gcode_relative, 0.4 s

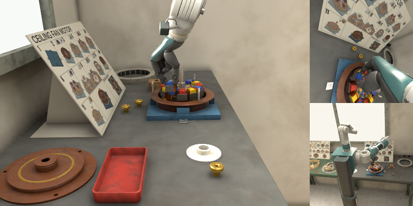R 494 -131 101, -25 -5 -97, 85 -50 -20, 5, tips 16 32 124, 16 59 125, 7 45 63, -10 42 56, -22 42 51. Base. Camera 488 688 332, 6 -94 -34, -100 -5 -4

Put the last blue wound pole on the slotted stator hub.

G91 G1 X-2.1 Y-2.3 Z-3.4 A-0.4 B-0.3 C-0.5 S0.0
